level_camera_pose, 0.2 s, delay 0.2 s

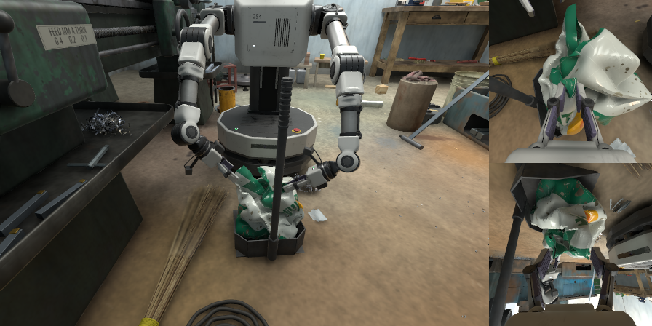R -43 464 705, 62 76 18, -28 0 96, 70. L 162 516 693, -81 57 15, 30 18 93, 17. Camera 733, 0 52 86, 100 0 0
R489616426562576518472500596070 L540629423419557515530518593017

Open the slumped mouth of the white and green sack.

R490616431562576517473500596070 L540629423420557515531518593000
